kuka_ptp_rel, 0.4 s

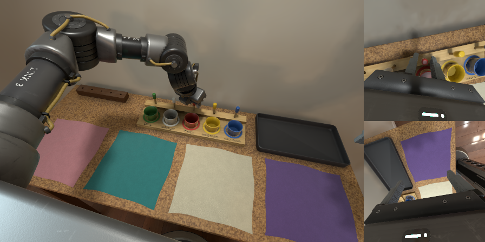R joints 135 50 -121 132 -75 23 -103, 400 -330 1093, 0 0 -100, -100 -1 0, 110. L joints 92 20 -105 91 -59 -17 137, 634 110 928, 39 -15 -91, -36 -93 0, 31. Torso joints 755. Base. Head 16 51. Camera 124 21 1445, 61 17 -78, 27 -96 0

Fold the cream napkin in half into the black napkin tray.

R: PTP_REL {A1 -1.50, A2 -1.05, A3 0.62, A4 0.92, A5 1.02, A6 -1.13, A7 9.52}
R: GRIP(106.0)
L: PTP_REL {A1 0.73, A2 0.12, A3 0.47, A4 0.48, A5 -0.85, A6 0.45, A7 0.52}
